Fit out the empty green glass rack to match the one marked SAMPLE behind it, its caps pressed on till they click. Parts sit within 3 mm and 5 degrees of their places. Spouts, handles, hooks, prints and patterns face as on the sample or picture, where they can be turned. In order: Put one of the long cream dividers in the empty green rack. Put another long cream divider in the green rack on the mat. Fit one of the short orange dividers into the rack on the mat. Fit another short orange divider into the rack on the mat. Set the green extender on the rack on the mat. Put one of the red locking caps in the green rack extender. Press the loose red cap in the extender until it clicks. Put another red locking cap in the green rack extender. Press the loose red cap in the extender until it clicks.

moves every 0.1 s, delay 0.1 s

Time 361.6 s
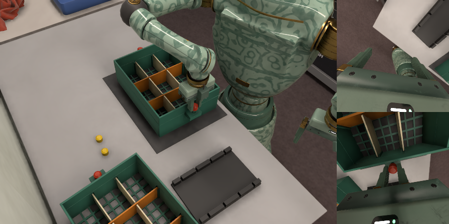C551 R522705418500600501585500552023e472646470 L603682361499600500416499554110e672645374

R500507500
R500508501
R500507501
R500506500
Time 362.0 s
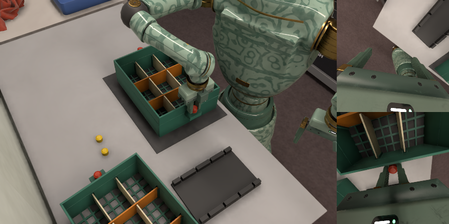C551 R522708418500600501585499552023e472647469 L603682361499600500416499554110e672645374

R500505501
R500502501
hold
hold
R501501501500500500510
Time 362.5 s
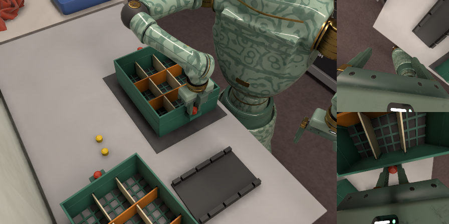C551 R521709418500600501585500552023e472648469 L603682361499600500416499554110e672645374

R501501501500500500509
R500501500
hold
R500495501
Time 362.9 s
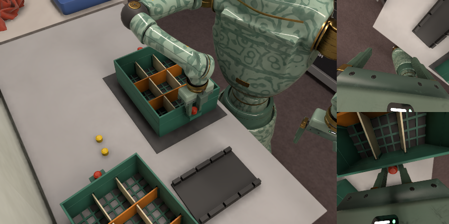C551 R521710418500600501585499552032e472649469 L603682361499600500416499554110e672645374

R500487501
R500485501
R501489500
R501494500
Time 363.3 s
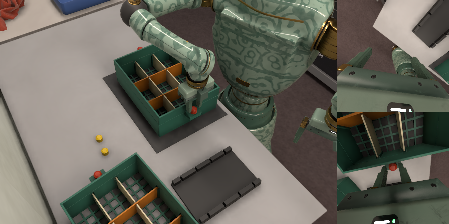C551 R521705418500600501585500552032e472646470 L603682361499600500416499554110e672645374

hold
hold
R500499501500500500468
hold
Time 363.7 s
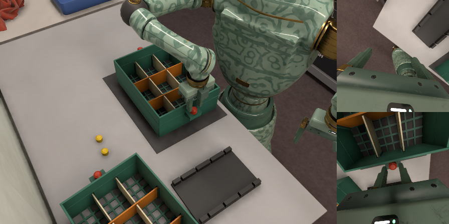C551 R522704418500600501585499552032e472645469 L603682361499600500416499554110e672645374

hold
R500500500
hold
R500504500
R500509501
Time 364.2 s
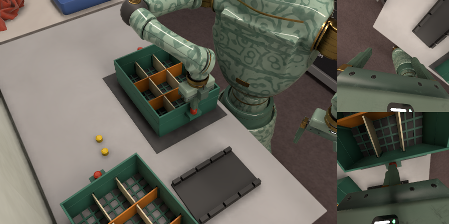C551 R522704418500600501585499552000e472645470 L603682361499600500416499554110e672645374

R500511501
R500512501
R500513501
hold
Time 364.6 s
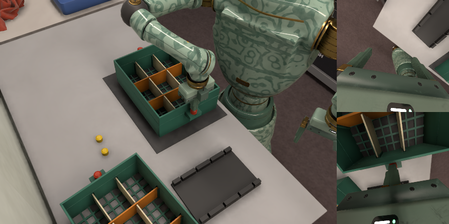C551 R522706418500600500585500552000e472646470 L603682361499600499416499554110e672645374

hold
R500501501
R501488501
R507472501
R515461501500500500540
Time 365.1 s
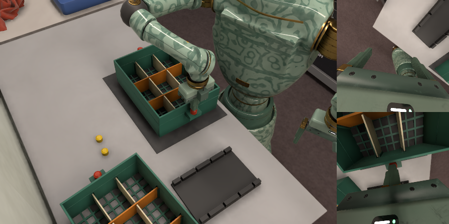C551 R522704418500600501585499552000e472645469 L602683361499600500416499554110e672645374

R520463500500500500540
R521469499500500500540
R518476499500500500540
R513483500500501500540
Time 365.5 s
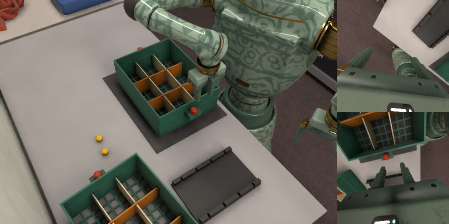C551 R529689418500600501585500553040e477636466 L603682361499600500416499554110e672645374

R507490500500500500540
R502497500500500500530
hold
hold
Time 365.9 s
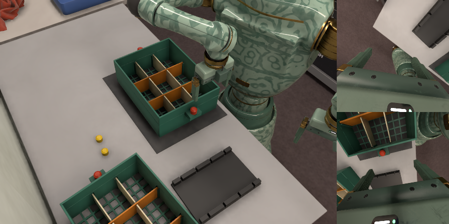C551 R533684418500600501585500552110e479633464 L603682361499600500416499554110e672645374

hold
hold
hold
hold
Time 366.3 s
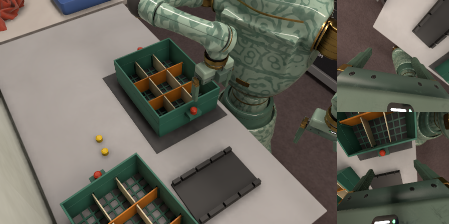C551 R533684418500600501585500552110e479633464 L603682361499600500416499554110e672645374

hold
hold
hold
hold
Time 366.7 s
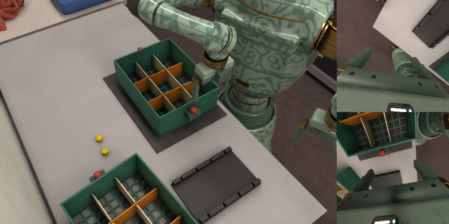C551 R533684418500600501585500552110e479633464 L603682361499600500416499554110e672645374

done
